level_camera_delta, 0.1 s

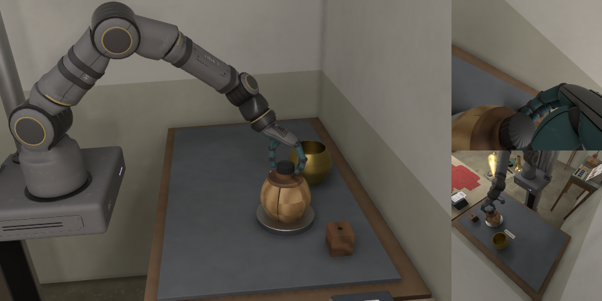R 118 525 918, -1 100 -1, 91 0 -42, 49, tips 13 8 105, 18 70 105, 3 70 105. Base. Camera 694, -2 46 89, 100 5 0

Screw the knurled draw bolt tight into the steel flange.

R498501501501434500501t500500500i500500500m500500500 B500500500
